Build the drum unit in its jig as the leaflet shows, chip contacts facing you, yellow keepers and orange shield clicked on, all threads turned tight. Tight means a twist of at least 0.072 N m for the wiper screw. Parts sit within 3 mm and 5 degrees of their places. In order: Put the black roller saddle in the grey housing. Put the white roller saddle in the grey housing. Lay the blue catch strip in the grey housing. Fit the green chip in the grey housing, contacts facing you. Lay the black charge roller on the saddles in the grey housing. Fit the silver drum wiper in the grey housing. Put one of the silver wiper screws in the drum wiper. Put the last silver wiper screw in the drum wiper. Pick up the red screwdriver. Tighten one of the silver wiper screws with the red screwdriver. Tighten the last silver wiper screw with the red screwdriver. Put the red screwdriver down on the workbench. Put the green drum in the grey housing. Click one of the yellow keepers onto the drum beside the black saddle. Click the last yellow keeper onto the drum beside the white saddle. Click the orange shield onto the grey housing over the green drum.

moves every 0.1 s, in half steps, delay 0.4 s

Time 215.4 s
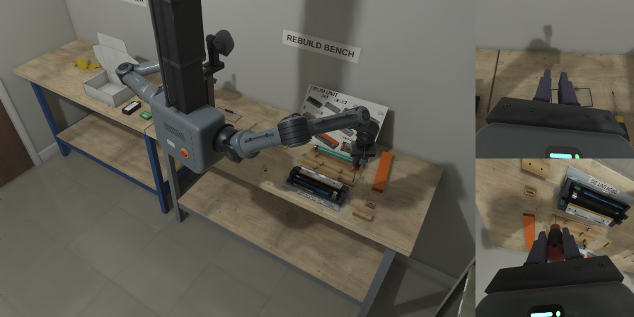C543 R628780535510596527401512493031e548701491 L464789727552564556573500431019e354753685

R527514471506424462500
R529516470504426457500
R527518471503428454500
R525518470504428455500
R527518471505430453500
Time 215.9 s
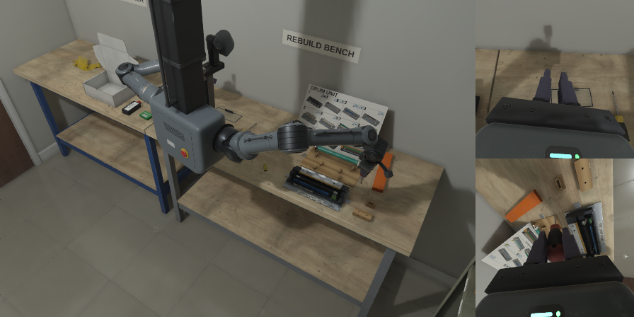C543 R636783527514589542441542431031e547704487 L464789727553564556573500431019e355753685

R527520471504432451500
R527522471501432448500
R527524471499436445500
R527526471500438443500
R527526471501440441500
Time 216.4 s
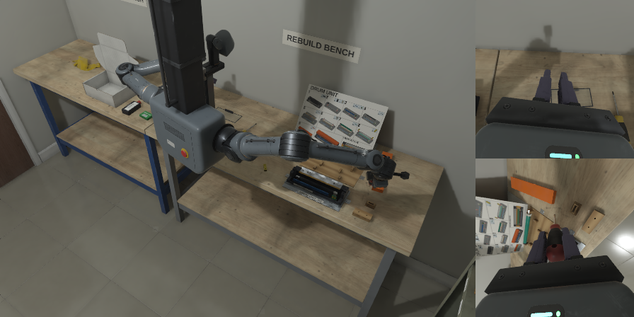C543 R643789519519580556519553418031e549711483 L464789727553564556573500431019e355753685

R524524472500444443500
R521522475501448448500
R517518480501458458500
R513514485500470468500
R507506492499484483500
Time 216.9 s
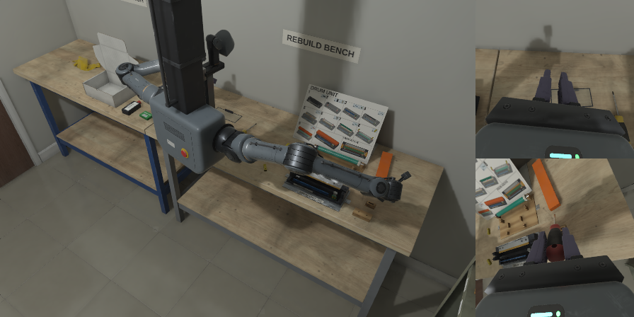C543 R649795511522571567579527445031e553720480 L464789727553564556573500431019e355753685

hold
R502500501
R500500500500500500500
R500500500 B501499500
B507494500
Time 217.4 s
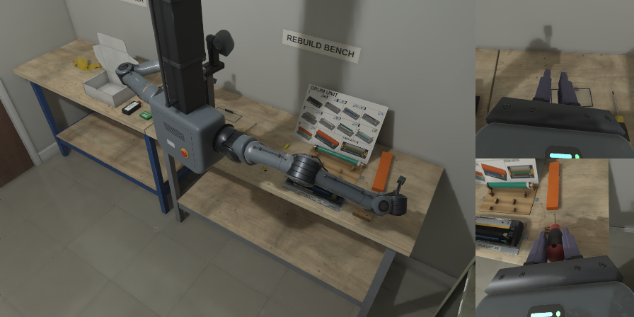C543 R653799507522565573596500471031e558732479 L464789727552564556573500431019e355753685

R502498501502500501500 B519485500
B530476500
B535471500
B532473500
B523481500
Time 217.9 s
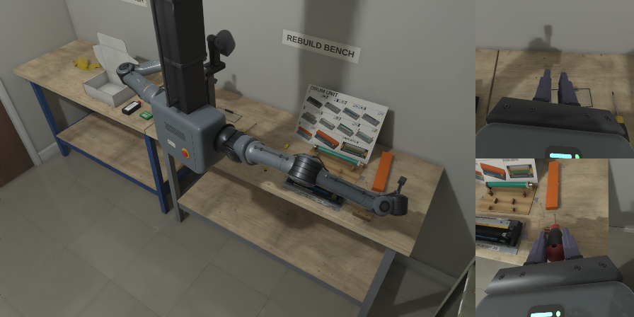C543 R655799507522565573596500472031e560732479 L466789727552565556573501431019e356753685

B510492500
R492506499500500500500
hold
hold
hold
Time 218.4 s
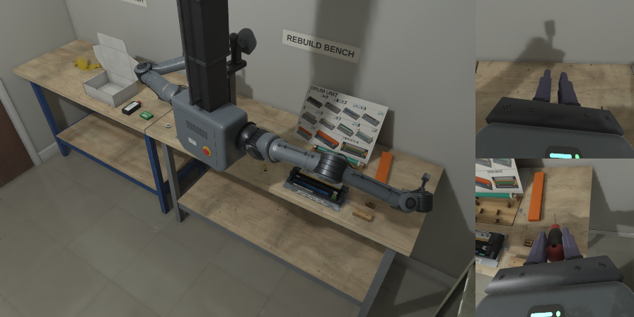C543 R677798510522564574596500472031e580732481 L488789730553564556573500431019e377753688

R502498501
hold
hold
hold
R502514501500500500507
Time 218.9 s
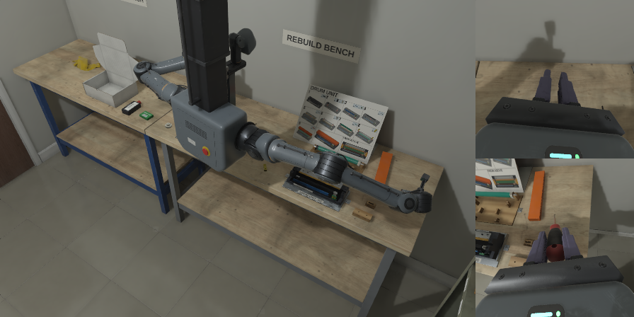C543 R676799510522564573596500472031e581732481 L487789730553564556573500431019e377753688

R500530500
R500536500
R503532499
R503530499
R501526498
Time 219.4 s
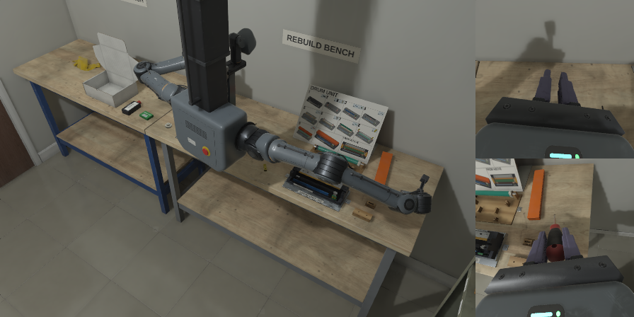C543 R675802510521564573596500472031e581734482 L487789730552564556573500431019e377753688

R499526496
R498526493
R497524491
R496528488
R494534485
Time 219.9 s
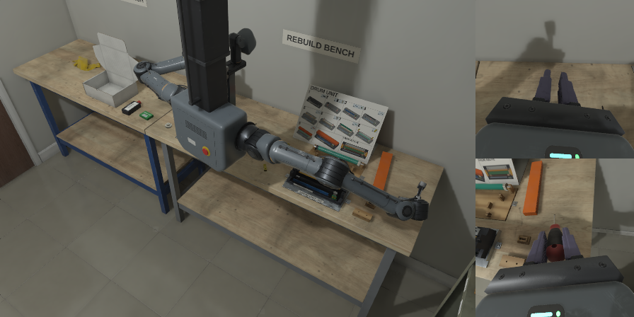C543 R676811509522564573596500472031e583739482 L487789730552564556573500431019e377753688

R494534487
R496530486
R496530486
R496530488
R495530490
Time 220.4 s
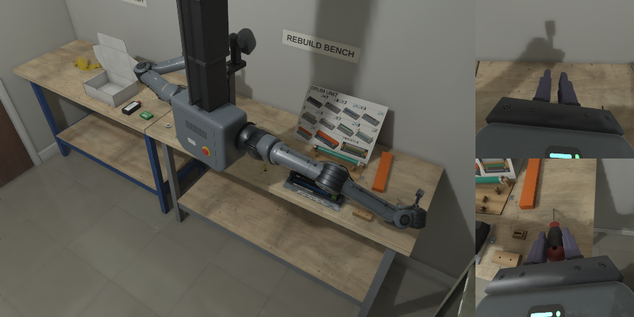C543 R675817506522563574596500472032e584745481 L487789730552564556573500431019e377753688

R495530490
R495532490
R496532488
R496530488
R500524487e500518500
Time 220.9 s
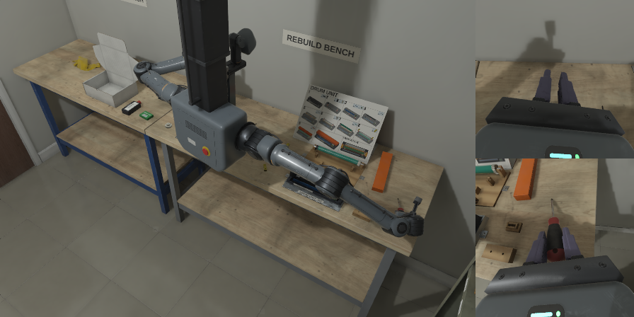C543 R674825503522563574596500472032e585752482 L487789730552564556573500431019e377753688

R501518490498500499500e496504494
R499518491e494500492
R496516492e497502497
Re503504503
hold
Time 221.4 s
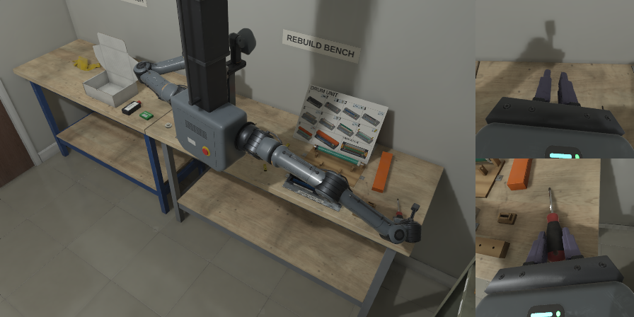C543 R673831501522564574596500472032e585757482 L487789730552564556573500431019e377753688

hold
R501508496497500501517
R501510496
hold
R501506496
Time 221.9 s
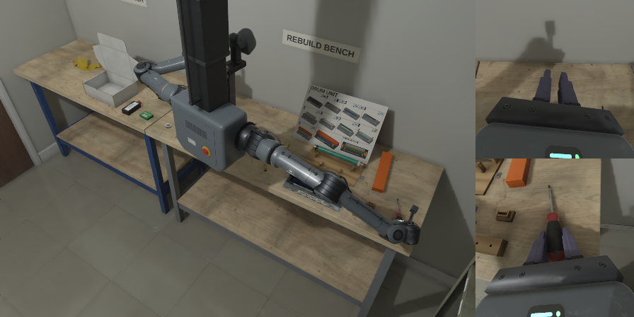C543 R673833501522564574596500472032e584757481 L487789730553564556573500431019e377753688

R503490497
R503474499500500500500
R502466501
R501464503
R499462502
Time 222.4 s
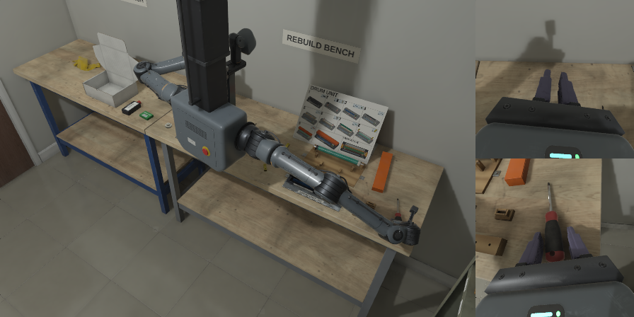C543 R673833501522564573596500471049e584757481 L487789730552564556573500431019e377753688

R499440502503498499500
R500410500
R501396498500500500500
R500396500
R494402513500502500500
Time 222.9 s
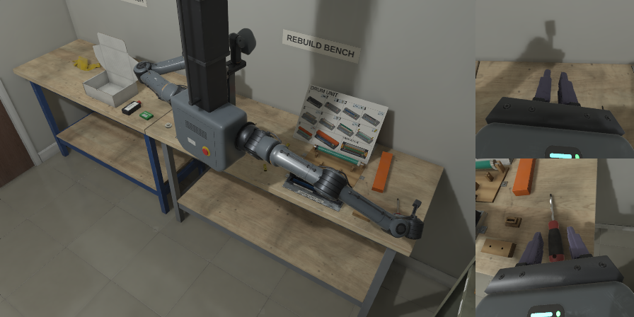C543 R673823501522564574596500472049e583750480 L487789730552564556573500431019e377753688

R486408529500504500500e463430490
R474438552500506500500
R460470575500510500500
R453492590502512501500
R453498592502512501500
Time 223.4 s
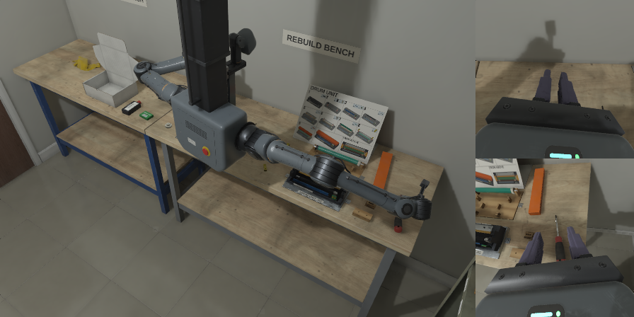C543 R672795503523564573596499471049e577733478 L487789730552564556573500431019e377753688

R453500592500512500500
R453500590500512500500
R453500590499512502500
R453500590499512502500
R453500592500512500500
